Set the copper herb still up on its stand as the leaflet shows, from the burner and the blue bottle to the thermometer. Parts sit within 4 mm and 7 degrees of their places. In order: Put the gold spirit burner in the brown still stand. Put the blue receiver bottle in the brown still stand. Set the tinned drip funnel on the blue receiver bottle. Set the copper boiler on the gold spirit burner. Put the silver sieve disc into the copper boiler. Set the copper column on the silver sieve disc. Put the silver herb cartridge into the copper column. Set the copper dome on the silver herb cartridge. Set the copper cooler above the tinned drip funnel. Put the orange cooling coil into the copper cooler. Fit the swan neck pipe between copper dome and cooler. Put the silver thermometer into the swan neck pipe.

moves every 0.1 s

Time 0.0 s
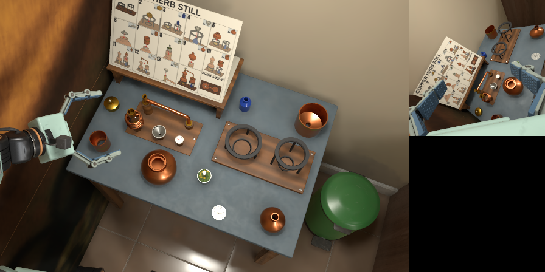C569 R443739354568556548531537412138e420645257

hold
B501498500
B504493500
B509487500
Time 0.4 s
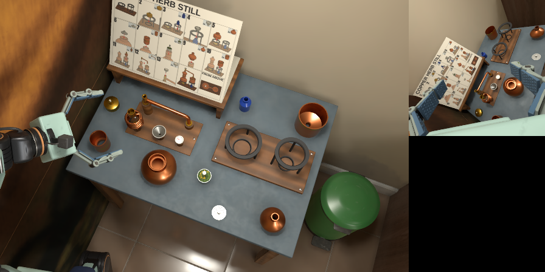C569 R444738355568555548531537412138e422645257

B513480500
B517475500
B519470500
B520468500
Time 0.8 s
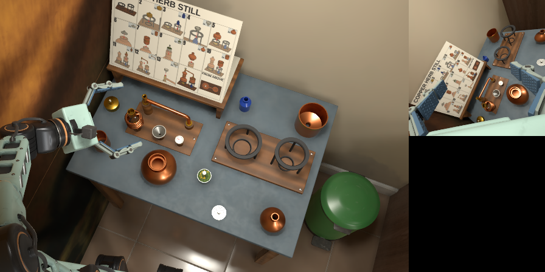C569 R457739361568556548531537412138e433645263

B522466500
B522466500
B521467500
B519471500
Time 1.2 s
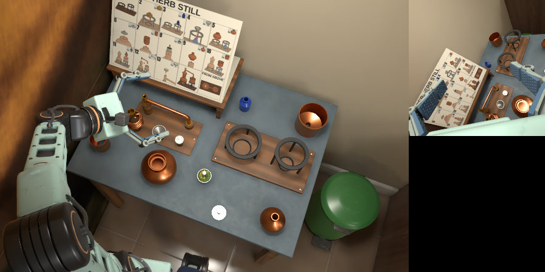C569 R473739368568556548531537412138e449645269

B517475500
B513480500
B510485500
B505492500
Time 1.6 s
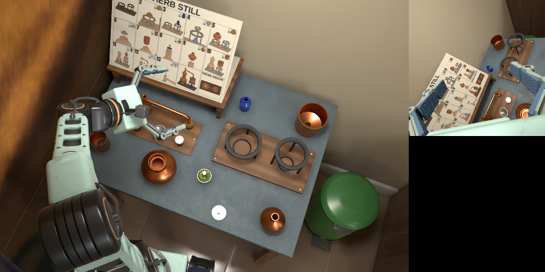C569 R482739371568556548531537412138e459645274

hold
hold
R495503503499498500500
R490509508498496500496
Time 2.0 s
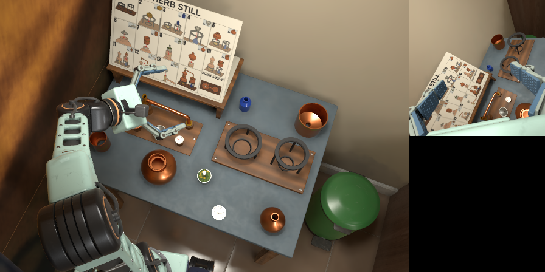C569 R481739372568556548532537413138e460645275

R482517514496493500500
R474525518495491500486
R469532522494488500500
R467534524494487499482
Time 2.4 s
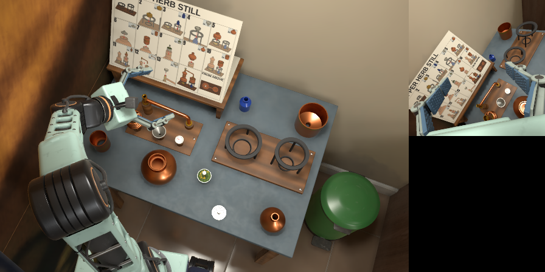C569 R469752381560560553545529416121e454647285

R467536523493487500500
R466537523493486500482
R466538523493485500500
R467539522493486500482
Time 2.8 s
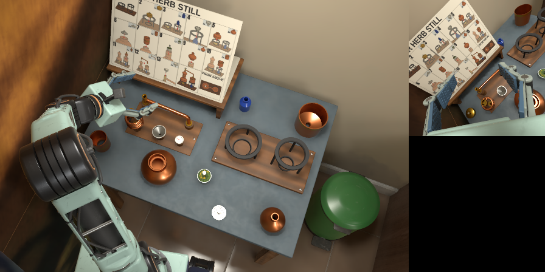C569 R456766390551564557560521423100e447653300

R468539521493486501500
R468540520493486501483
R469541519494486500500
R469542519494486500483
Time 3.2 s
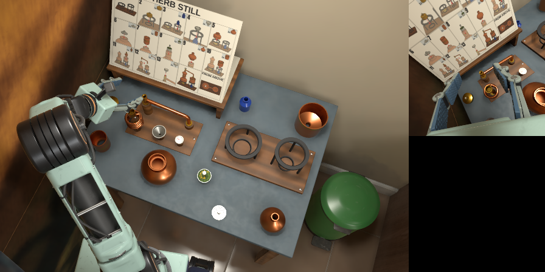C569 R441786400539571559576512436075e440662314

R469541518493486501500
R470542518493486501482
R471542517493486500500
R472543517493486500483
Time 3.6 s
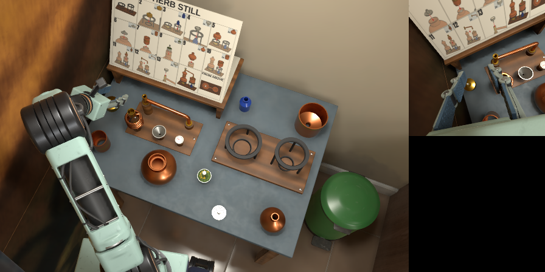C569 R428805407527577557587505452051e434675326

R473544517493486501500
R474545517494486501500
R479542515494487500500
R483540513495488500500
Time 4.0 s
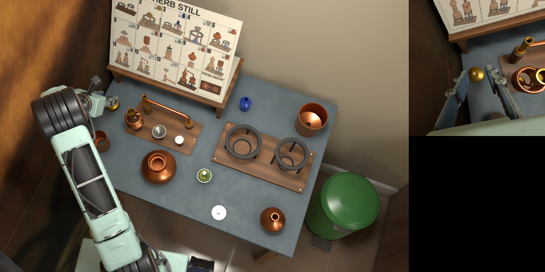C569 R418822413518583553594501467042e431690337

R491528510497491501500
R497516506498494501500
R500507503
hold
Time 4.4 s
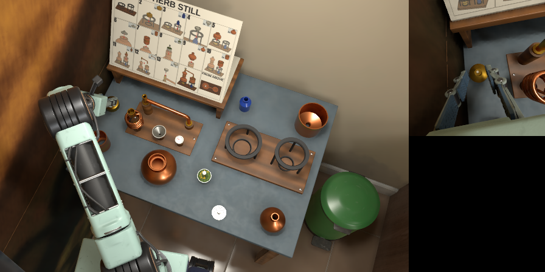C569 R416831416513585552597500476042e431697341

R500499501500500500500
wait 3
R500500500
hold
R501500500
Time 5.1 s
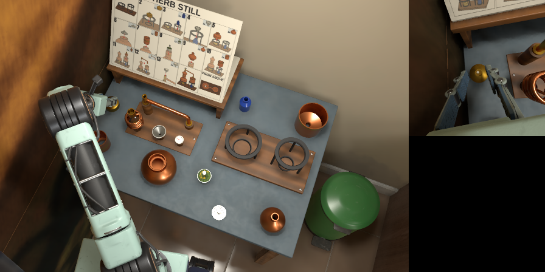C569 R416831416513585552597500476042e432697341

hold
hold
hold
R500504502500500500497
R500509504500500500490
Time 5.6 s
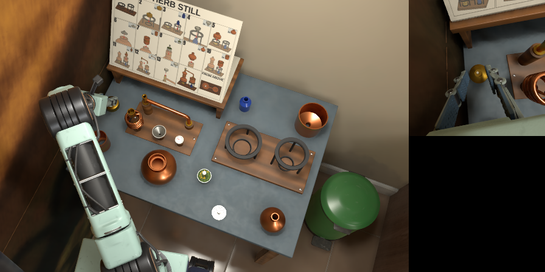C569 R416832417513585552597500476037e432698341

R501514505
R501515504500500500496
R501513504
R500510503
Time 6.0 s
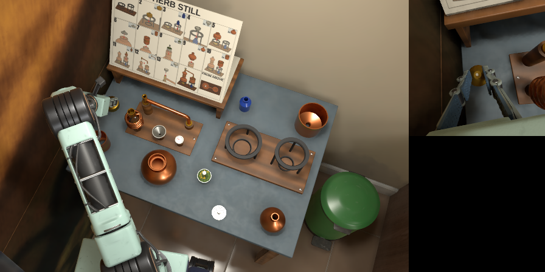C569 R417838419513585552597500476029e431703344

R500506502
hold
hold
R500499499500500500471
hold
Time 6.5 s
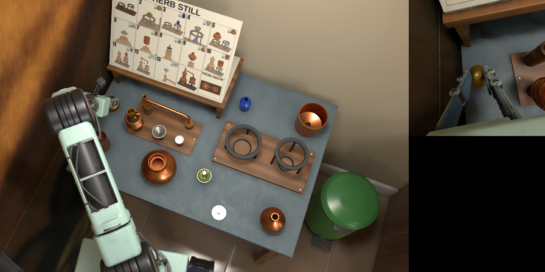C569 R417839419513585552597500476029e431704344

R500500500
hold
hold
hold
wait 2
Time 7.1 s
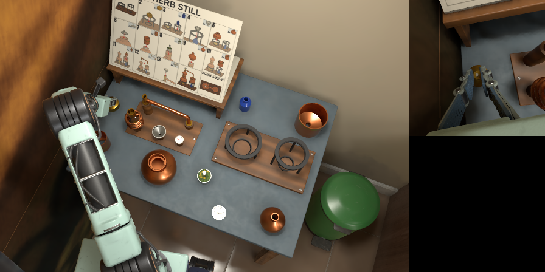C569 R417839419513585552597500476017e431704344

R500494500
R500486500500501500500
R502472500500503500500
R506461498500505500500
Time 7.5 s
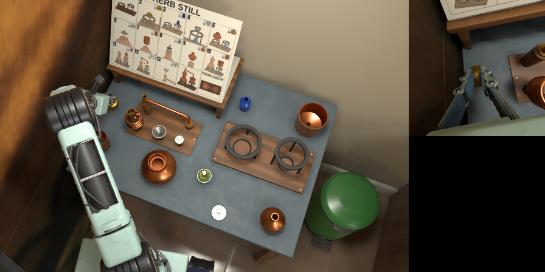C569 R417835419513585551597500475017e432699342

R513454496500507500500
R520452495500507500500
R528457492500507500500
R536461490500508500500
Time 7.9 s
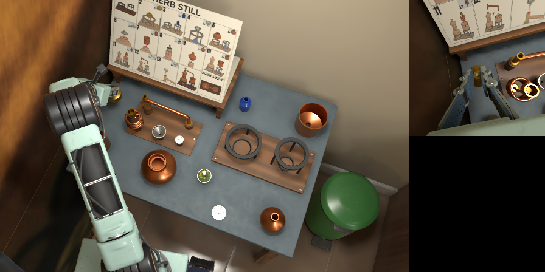C569 R425813416518585550594501465017e439683336

R542469488500508499500
R545475487499507499500
R548480486499507500500
R551484486500508500500
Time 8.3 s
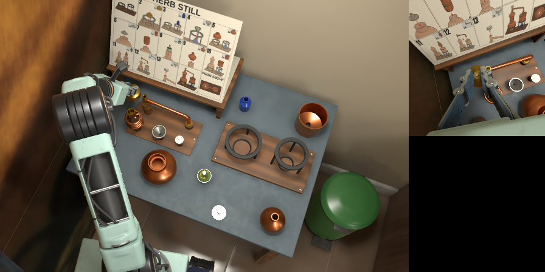C569 R441802412523585548590501456017e449672329

R552488484500508500500
R551492483500508499500
R549496483500507499500
R551499482499507499500
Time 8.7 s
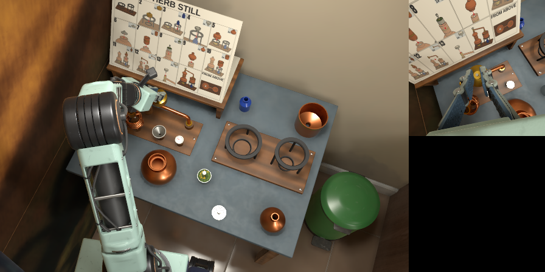C569 R464798405528584545584501446017e455666323

R551501480499507500500
R549503480500507500500
R549506480500508500500e516499499
R549508479500508499500
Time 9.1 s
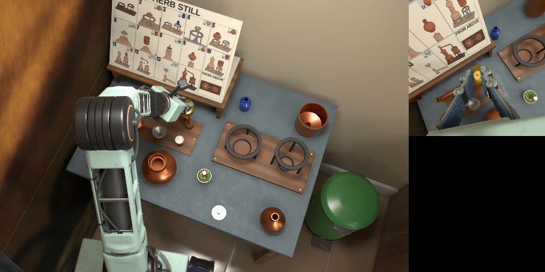C569 R489799395533585541577501436017e462664322

R549510479500507500500
R547511479499507500500
R548512478499508500500
R547513479500507500500
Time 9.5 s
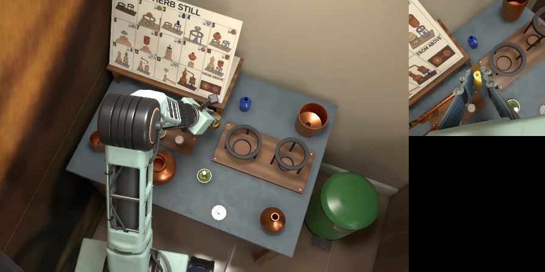C569 R508803388537585537571500429017e472666323

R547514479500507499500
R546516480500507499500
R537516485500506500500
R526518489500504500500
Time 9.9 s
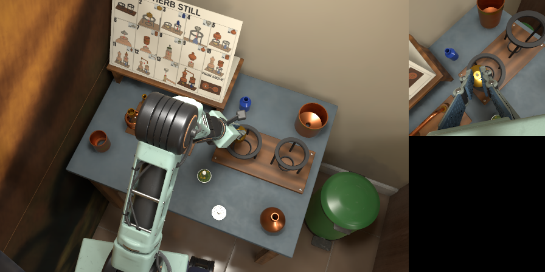C569 R528810379541585533563500422017e487670324

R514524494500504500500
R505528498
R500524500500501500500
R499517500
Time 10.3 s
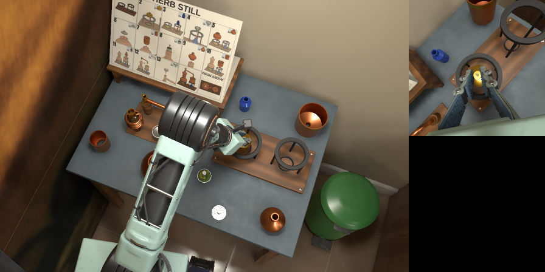C569 R533822377543585531559500419017e495679329

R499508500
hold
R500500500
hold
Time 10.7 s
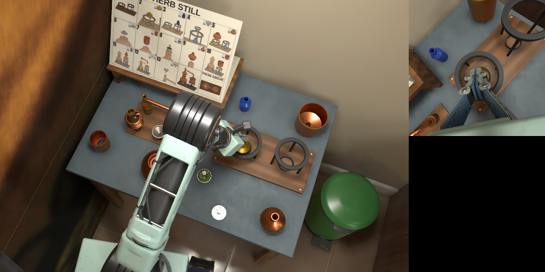C569 R533824377543585531559500419000e496680330

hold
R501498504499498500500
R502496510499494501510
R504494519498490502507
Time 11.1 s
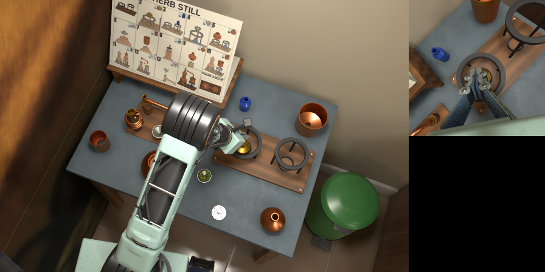C569 R533823379541585532562500422000e496680329

R506492527496486502513
R507491531495483503500
R508491532496483503512
R509492531496483503500
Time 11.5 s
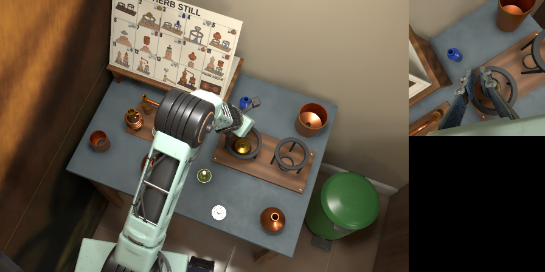C569 R537819392530589535579498439019e493680331

R508493531496483503512
R508493533496483503500
R508494532496483502512
R506497532496483502500
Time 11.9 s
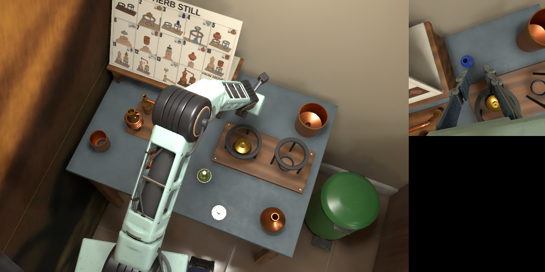C569 R540816406517592534592498461037e491686336

R503501531496484502510e503524514
R498510526497484503500e504527514
R492519518497485503500e508527511
R493520509498488502500e507521507
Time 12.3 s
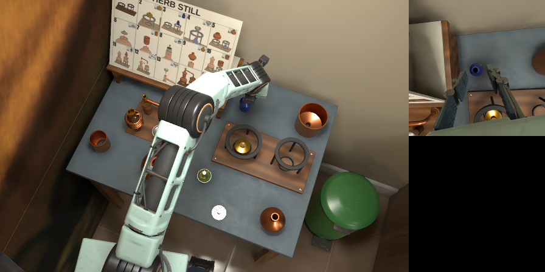C569 R540819416506595531598500482047e493698342

R496515504499491501500e506516505
R498509502499495500500
hold
hold
